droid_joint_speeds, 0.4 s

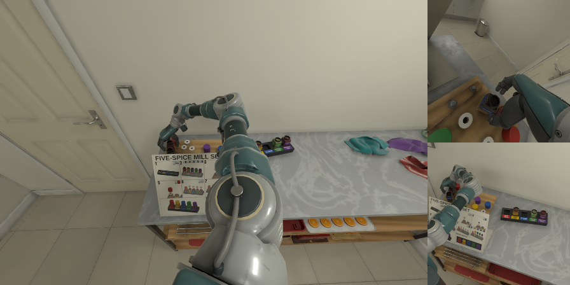R joints 72 74 -98 57 141 -54 -81, 500 -526 118, -2 1 -100, 75 66 -1, 56, tips 15 11 124, 24 83 126, 7 82 126, -10 40 66, -22 39 60. Torso joints 843. Base. Head -70 45. Camera 77 -85 707, 24 -66 -71, -94 -34 0

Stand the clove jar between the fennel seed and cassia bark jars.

[-0.23, -0.16, 0.08, -0.22, 0.16, 0.04, -0.26, 0.41, 0.000, 0.000, 0.000, 0.000, 0.000, 0.000, 0.000, 0.000, 0.000, 0.000, 0.000, 0.000, 0.000, 0.000, 0.000, 0.000, 0.001, 0.001, 0.004, 0.00, 0.00]
